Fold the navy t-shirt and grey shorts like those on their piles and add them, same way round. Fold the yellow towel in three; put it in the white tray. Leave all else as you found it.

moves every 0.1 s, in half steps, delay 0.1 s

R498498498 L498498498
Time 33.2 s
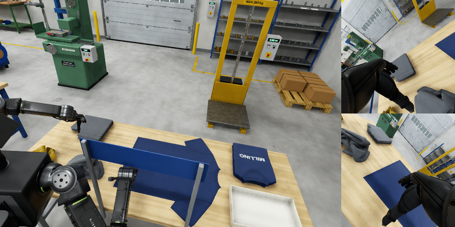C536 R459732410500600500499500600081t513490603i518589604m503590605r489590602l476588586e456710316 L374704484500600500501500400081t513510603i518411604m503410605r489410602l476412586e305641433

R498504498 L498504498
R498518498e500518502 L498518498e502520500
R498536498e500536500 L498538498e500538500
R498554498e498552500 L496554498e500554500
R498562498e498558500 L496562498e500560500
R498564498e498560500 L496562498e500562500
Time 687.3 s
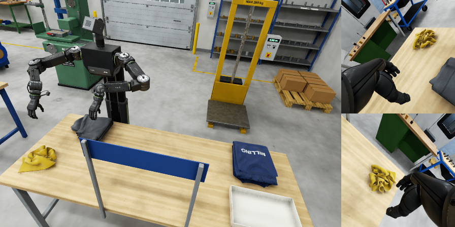C536 R282717518503598517480517404056t512505604i518573606m503573605r489574602l477574592e251662599 L381712518506599512545486588056t513495605i518426605m503427606r490426602l477425592e461662556

B543504500
B537503500
B531502500
B523502501
B514501500
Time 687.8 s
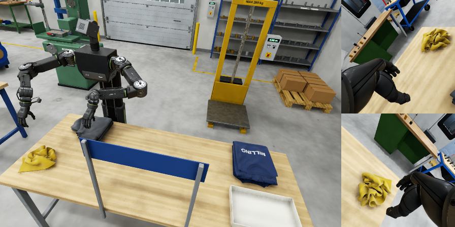C536 R280716499503598517480517404056t512505604i518573606m503573605r489574602l477574592e249662582 L379712499506599512545486588056t513495605i518426605m503427606r490426602l477425592e459662538

hold
hold
hold
hold
hold
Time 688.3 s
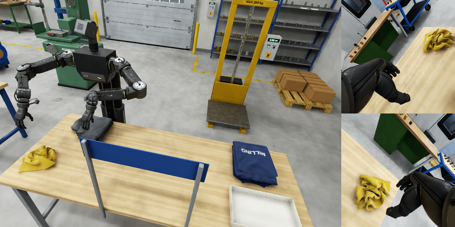C536 R280716498503599517480517404056t512505604i518573606m503573605r489574602l477574592e248662580 L379711498506599512545487588056t513495605i518426605m503427606r490426602l477425592e459662537

hold
R500504500 L500504500
R502514504e502518498 L502514504e498518500
R501532506e502534498 L501532506e498534500
R502552504e502550496 L502552504e498550500
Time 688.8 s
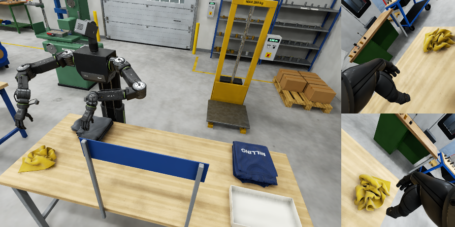C536 R280718497503598517480517404056t512505604i518573606m503573605r489574602l477574592e248664580 L379713497506599512545486588056t513495605i518426605m503427606r490426602l477425592e459664537

R502562502e504558496 L500562502e496558498
R500562500e502560496 L500562500e498558498
R500560502e502562498 L500562500e498560500
R500554502e502558498 L502554502e498558500
R502552504e502554498 L502552504e498556500
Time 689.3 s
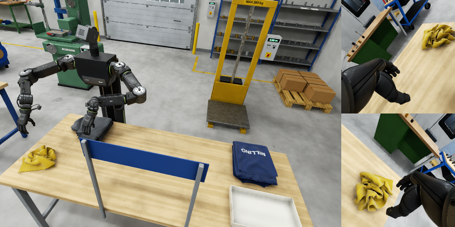C536 R280729497503598517480517404056t512505604i518573606m503573605r489574602l477574592e249675580 L379725497506599512545486588056t513495605i518426605m503427606r490426602l477425592e459675537

R502548504e502550496 L502548504e498552498
R502544502e500550496 L502544502e498550498
R502534502e500544496 L500534502e498542496
hold
hold
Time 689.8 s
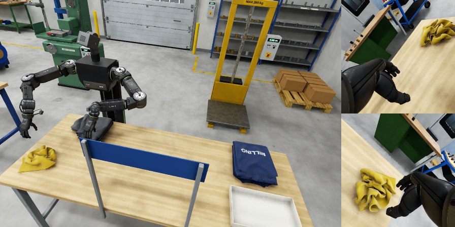C536 R280738497503598517480517404056t512505604i518573606m503573605r489574602l477574592e248684580 L379733497506599512545486588056t513495605i518426605m503427606r490426602l477425592e459684537

hold
hold
L502500502
hold
hold
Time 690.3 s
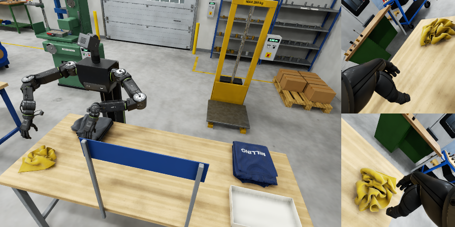C536 R280739497503598517480517404056t512505604i518573606m503573605r489574602l477574592e248685580 L379734497506599512545486588056t513495605i518426605m503427606r490426602l477425592e459684537

R511502493t500501500i500499500m500499500r500499500 L508500503
R521508484498502500500 L518500504
R539516469496504502500 L532500505
R554526459494504501500 L542500504
R565536447492504503500 L550500504
R571544444490506501500 L556498505
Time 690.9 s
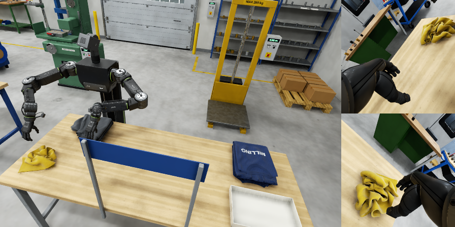C536 R285742492503599515478516404054t512506604i518573606m503573605r489573602l477574592e254688574 L383734497506599512545487588056t513495605i518426605m503427606r490426602l477425592e463683540

R571552442490506503500 L556498507
R569558444490506503500r500499500l500499500 L556498507
R565562447490506503500t500501500i500499500m500499500l500501499 L553498509
R561566451488506503500 L551498509
R556572455488508503500l499502499 L549498508
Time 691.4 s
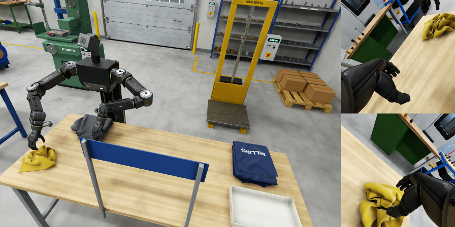C536 R298752480502600510474510404053t512506604i518572605m503572605r489573602l477572592e267695563 L394734498506599512545487588056t513495605i518426605m503427606r490426602l477425592e471681547

R552576458488510503500e579538465 L548500506
R545580464488510503500e581538469 L543500508
R539576469488510503500l500502499 L538500507
R530568477490508503500l500503499 L530498507
R521554484l500502499 L522498506
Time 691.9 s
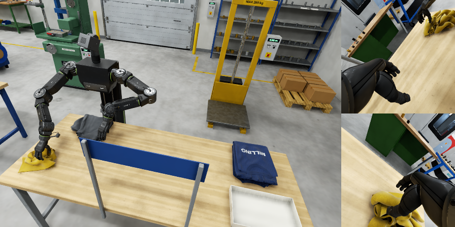C536 R308767472501600503468503405052t512507604i518572606m503572605r489573602l478571593e281702558 L403734499506599512545487588056t513495605i518426605m503427606r490426602l477425592e476679553

R513534493496504502500l499503499
hold
hold
R500502502 L500498502
Rl499503499
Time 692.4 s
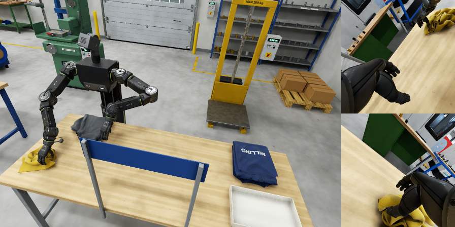C536 R310773470500600500466500406052t512507604i518572606m503572605r489573602l478571593e286704557 L405734499506599512545486588056t513495605i518426605m503427606r490426602l477425592e477679554

hold
hold
R498498504
hold
L496498504
hold
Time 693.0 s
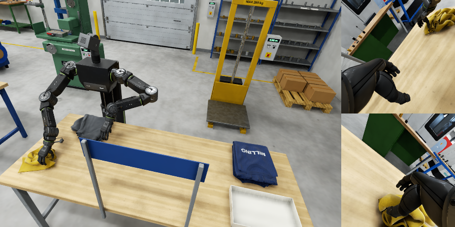C536 R310773470500600500466500406052t512507604i518572606m503572605r489573602l477571593e286704557 L405734499506599512545486588056t513495605i518426605m503427606r490426602l477425592e477679554

hold
hold
hold
R500504502
R502510502
R504520502498500500500
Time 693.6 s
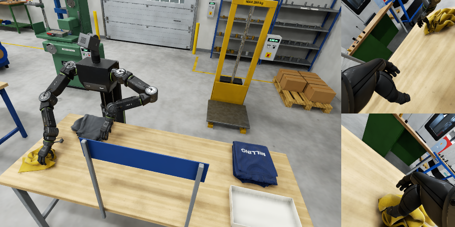C536 R310773470500600500466500406052t512507604i518572606m503572605r489573602l477571593e286704557 L405734499506599512545486588056t513495605i518426605m503427606r490426602l477425592e477679554

R506528503
R506536503
R504540502
R502540502
R500538504
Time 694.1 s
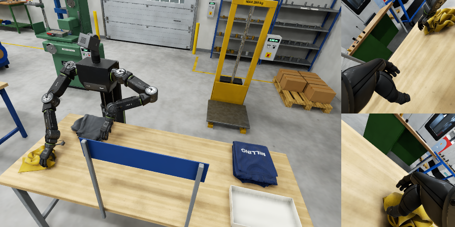C536 R311780469500600500466500406052t512507604i518572606m503572605r489573602l477571593e291707557 L405734499506599512545486588056t513495605i518426605m503427606r490426602l477425592e477679554

R498532504
R498524504
hold
hold
hold
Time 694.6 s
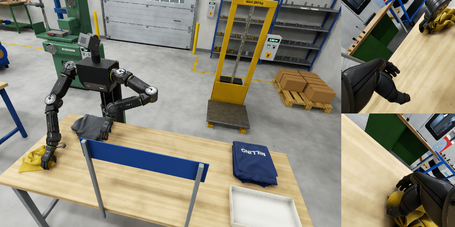C536 R311785469500600500466500406052t512507604i518572606m503572605r489572602l477571593e295709557 L405734499506599512545486588056t513495605i518426605m503427606r490426602l477425592e477679554

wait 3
Rr500499501
R498498504
hold
hold
Rt500501500r500496500l500500499
Rt501510500i500496500m500497500r500495500l500497499
Rt501519498i500491499m500495499
Rt502524496i500487499m500492499r500496500l499498498
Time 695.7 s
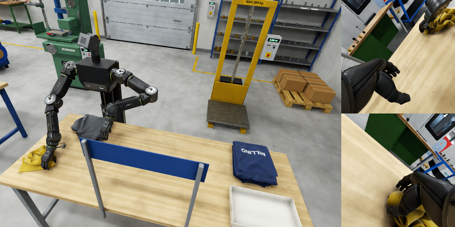C536 R311785470500600500466500406045t513512604i518569605m503570605r489568603l478568593e295709557 L405734499506599512545486588056t513495605i518426605m503427606r490426602l477425592e477679554

Rt501520495i500487498m500491499r500494500l499496499
Rt500509498i500492499m500492499r500492500l500493500
Rt499500501m500494500r500491499l500492500
Rt499496502m500496500r500492499l500493500
Rt499496502i500500501r500496500l500496500
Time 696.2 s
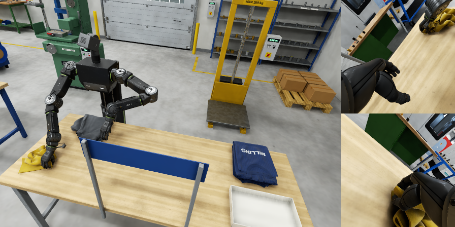C536 R311785470500600500466500406012t514532602i518555604m503558604r489558602l477559592e295709557 L405734499506599512545486588056t513495605i518426605m503427606r490426602l477425592e477679554

Rt499493502i500502501m500500501r500501500l500501500
Ri500503501m500501501r500499500l500499500
Rt500504499i500498500m500499500r500497500l500497500
Rt501514496i500493499m500496499l500497500
Rt502519493i499490497m500494498
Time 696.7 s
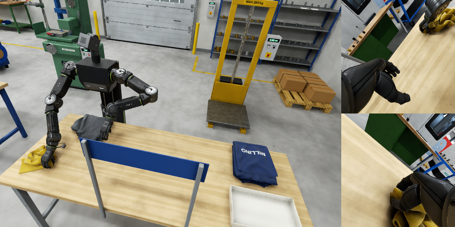C536 R311785470500600500466500406015t513529603i518555605m503557605r489554602l477555592e295709557 L405734499506599512545486588056t513495605i518426605m503427606r490426602l477425592e477679554

Rt502515494i499492497m500495498r500498500l500498500
Ri500493498m500496499r500498500
Rr500498500l500498500
Rm500496499r500498500
Rt501510496i499492498r500498500l500498500
Rm501496499
hold
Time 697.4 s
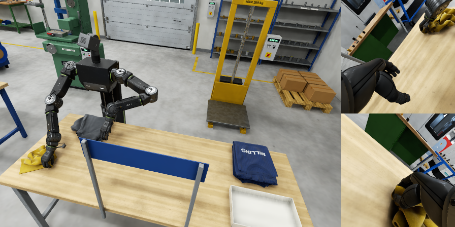C536 R311785470500600500466500406001t513538601i517551605m503553604r489550602l477551592e295709557 L405734499506599512545486588056t513495605i518426605m503427606r490426602l477425592e477679554

Rt502511496i500491497m500495499r500498500l500499500
Rl500499500
Rt502512495m500495498r500498500l500498500
Ri499490497m501494498
Rr500498500
Rm500494498
Rt502513494l500499500
Ri500489496
R500494504 L504500502
R504486504 L514498503
R508474503498496500500m501494498 L530498503
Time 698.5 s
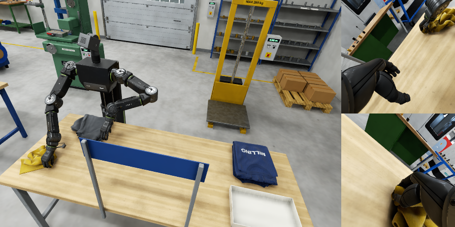C536 R311785470500600500466500406000t513538601i518551605m503552605r489548603l477548592e294709557 L405734499506599512545486588056t513495605i518426605m503427606r490426602l477425592e478679554

R516462501r500499499 L544498502
R522452500496492500500 L558498501
R530446501496492500500e481478492 L568498500
R536448501496492500500 L572498498
R542452502496492500500 L572498498500498498500
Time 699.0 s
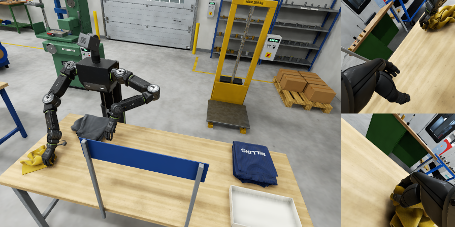C536 R315777469500600498470498405000t514538601i518551605m504552605r489547602l477548592e290706556 L415734499506599512545487588056t513495605i518426605m503427606r490426602l477425592e482676561

R548460504496490502500 L568498498
R552464505494490501500 L564498498
R556470505494490501500 L560498497
R560474505494490499500 L558498497
R566476506494490499500 L556498499
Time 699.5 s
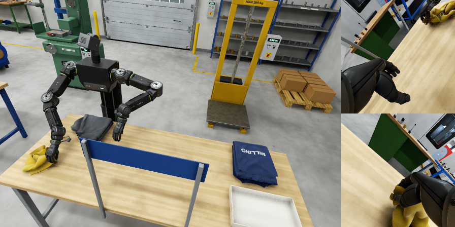C536 R325770469499600494476494403000t514539601i518551605m504552605r489547602l477548592e291705555 L428734498506599512544486589056t513495605i518426605m503427606r490426602l477425592e486674568

R572478506494490501500 L554498499
R578480507494488501500e535496487 L552498499
R582482509494488501500e539496487 L550498498
R582484509492490501500e543496488 L546498498
R580486509492490501500 L538498499
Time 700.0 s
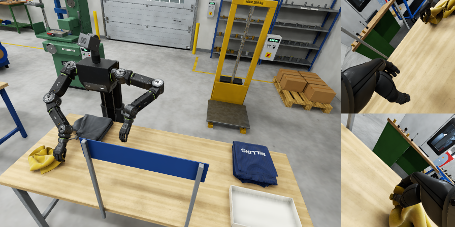C536 R339767470499600490483490402000t514539601i518551605m504551605r489547602l477548592e297704553 L439734497506599512544486589056t513495605i518426605m503427606r490426602l477425592e488672573

R572490508494492499500 L532498499
R560494507496494500500 L524498500
R542496506498496500500
hold
R510498505498498500500 L502498502
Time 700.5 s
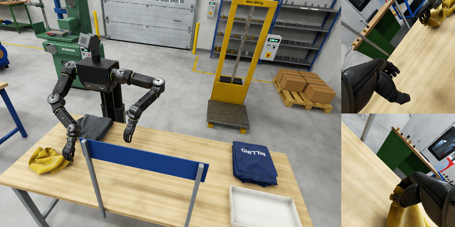C536 R352765470499599487488487402000t514539601i518551605m504551605r489547602l477548592e304705552 L445734496506599512544486589056t513495605i518426605m503427606r490426602l477425592e489671575

hold
hold
hold
hold
hold
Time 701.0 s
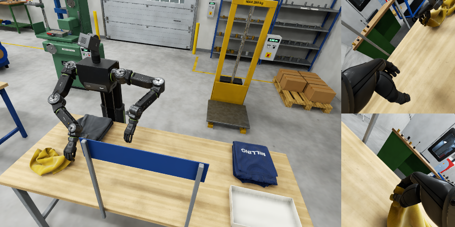C536 R353765471499599486488486402000t514539601i518551605m504551605r489547602l477548592e304705552 L445734496507599512544486589056t513495605i518426605m503427606r490426602l477425592e489671575

hold
hold
R498498502
hold
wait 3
B500503500
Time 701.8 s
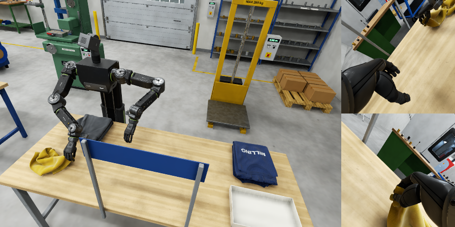C536 R353765470499599486488486402000t514539601i518551605m504551605r489547602l477548592e304705552 L445734496507599512544486589056t513495605i518426605m503427606r490426602l477425592e489671575

B500509500
B499516500
B499523500
B498529500
B498535500
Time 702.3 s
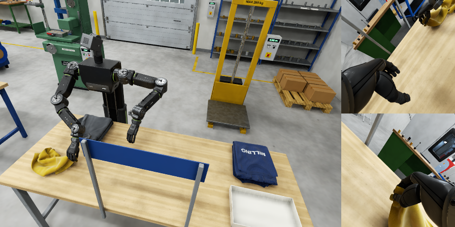C536 R361765469499599486488486402000t514539601i518551605m504551605r489547602l477548592e313705551 L454734495507599512544486589056t513495605i518426605m503427606r490426602l477425592e498671573

B498540499
B498545499
B498550500
B498555500
B498558500
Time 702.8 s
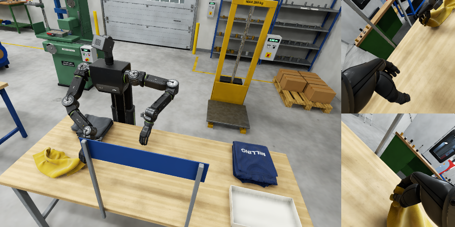C536 R385765465499599486488486402000t514539601i518551605m504551605r489547602l477548592e336705547 L477734491507599512544486589056t513495605i518426605m503427606r490426602l477425592e521671569

B497561499
B497563500
B497564499
B497564500
B497565500
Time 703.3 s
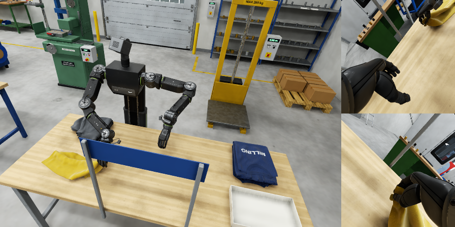C536 R417765460499599486488486402000t514539601i518551605m504551605r489547602l477548592e368705542 L509734485507599512544486589056t513495605i518426605m503427606r490426602l477425592e553671564

B497564500
B497563499
B497560499
B497558499
B497554500
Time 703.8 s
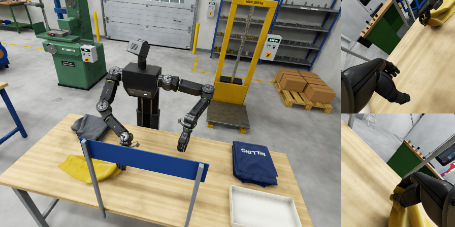C536 R448765455499599486488486402000t514539601i518551605m504551605r489547602l477548592e399705537 L540734480507599512545486588056t513495605i518426605m503427606r490426602l477425592e584671559

B498550500
B498545500
B498540500
B498535500
B499529500
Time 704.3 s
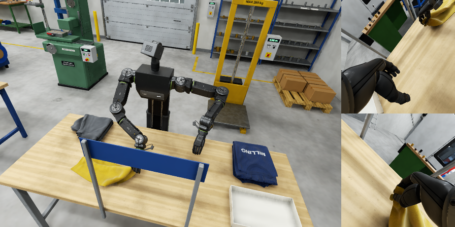C536 R470765452499599486488486402000t514539601i518551605m504551605r489547602l477548592e421705534 L563734477507599512545486588056t513495605i518426605m503427606r490426602l477425592e606671555

B499522499
B499515499
B500509500
hold
hold
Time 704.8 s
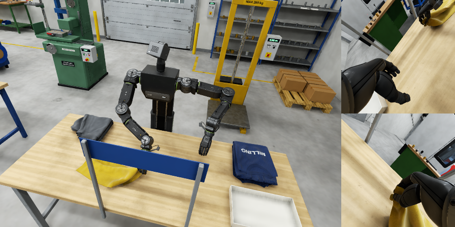C536 R477765450499599486488486402000t514539601i518551605m504551605r489547602l477548592e428705532 L570734475507599512545486588056t513495605i518426605m503427606r490426602l477425592e614671554

hold
hold
hold
hold
hold
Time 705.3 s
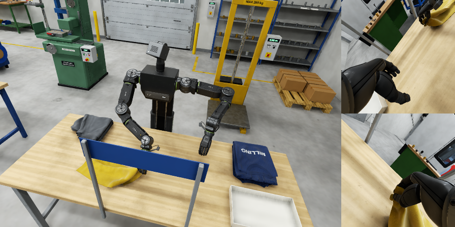C536 R477765450499599486488486402000t514539601i518551605m504551605r489547602l477548592e428705532 L570734475507599512545486588056t513495605i518426605m503427606r490426602l477425592e614671554

hold
B499502500
B495507500
B490515500
B483524500
